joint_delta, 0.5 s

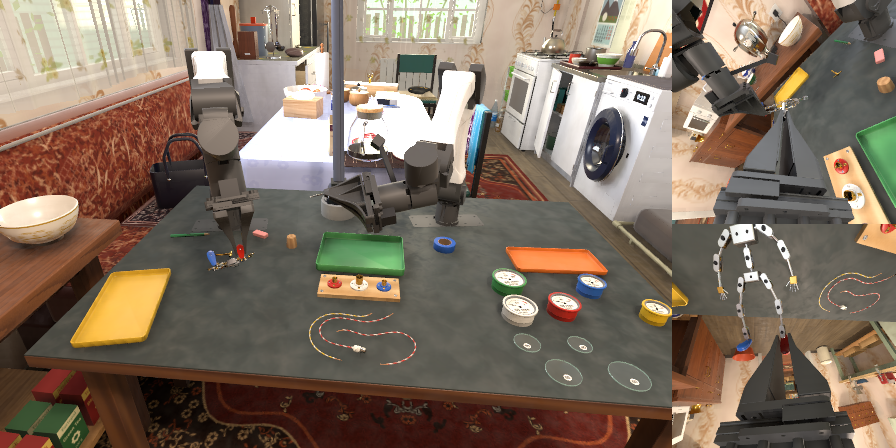R joints 13 8 91 53 86 -1, 431 -204 152, 44 17 -88, -27 96 5, 12. L joints 29 7 123 -15 31 97, 320 -40 208, -2 -98 -22, -49 20 -85, 4. Camera 1042 -73 527, -88 6 -47, 6 100 1

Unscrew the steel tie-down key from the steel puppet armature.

R495616449473620686490 L500500500500500500498
